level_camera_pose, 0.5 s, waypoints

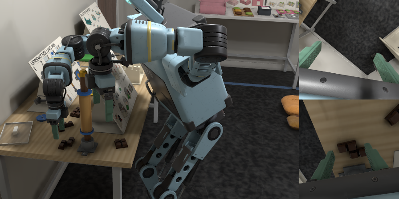R -360 819 1290, 1 100 1, 11 -2 99, 63. L -129 523 962, 0 100 0, 42 0 -91, 110. Base. Camera 887, 1 45 89, 100 -3 0
R410705572501600501511498599063 L468631490500600500542500409110 B500500500

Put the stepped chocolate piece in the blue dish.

R413718570501600501510499600063
